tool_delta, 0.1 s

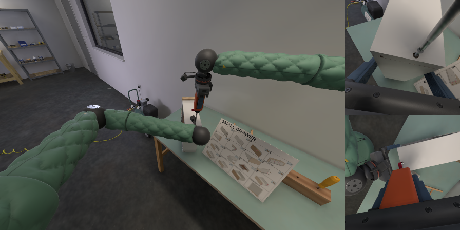R 134 343 522, 1 100 6, 0 -6 100, 42. L 125 556 527, -1 66 75, 100 0 1, 100. Base. Camera 801, 0 63 78, 100 0 0

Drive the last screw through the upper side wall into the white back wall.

R500500503500500500490 L501500499500500500490 B500500500
